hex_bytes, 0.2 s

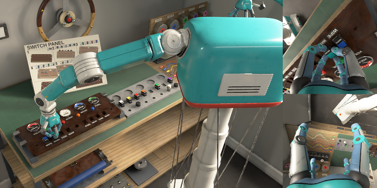R 536 637 1439, 0 100 0, -100 0 -9, 126, tips 0 -73 123, 72 0 123, 0 72 123, -72 0 123. L -345 1022 977, 2 100 0, -75 1 -66, 15, tips 0 14 123, 20 0 123, 0 -14 123, -19 0 123. Base. Camera 1111, 4 62 79, 100 -6 0

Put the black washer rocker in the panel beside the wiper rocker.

800800800800800800000800800800800800800800800800800800800800800800800800800D748008268078258008068007D98087DD800806800800800
